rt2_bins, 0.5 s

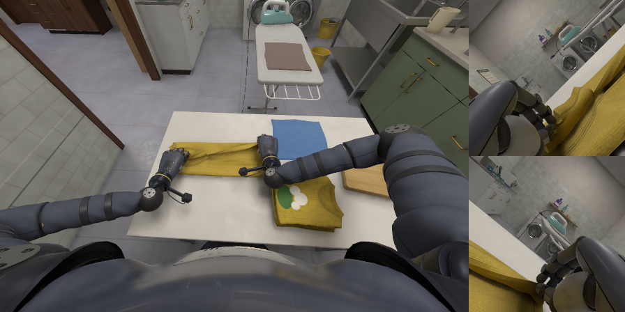R 539 -115 35, 62 -3 -79, 79 5 62, 0, tips 17 44 122, 22 58 126, 4 55 125, -12 52 122, -28 54 109. L 460 204 40, 61 -3 -79, -76 24 -60, 0, tips 18 -48 121, 22 -62 125, 4 -55 124, -13 -55 122, -28 -57 110. Base. Head 0 57. Camera 120 0 592, 54 0 -84, 0 -100 0

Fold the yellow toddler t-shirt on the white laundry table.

0 132 128 131 128 128 128 202 127 112 132 128 138 130 128 136 129 128 135 128 129 136 128 132 127 131 128 128 128 197 126 150 134 128 118 130 128 118 130 128 120 128 128 120 128 128 128 128 128 128
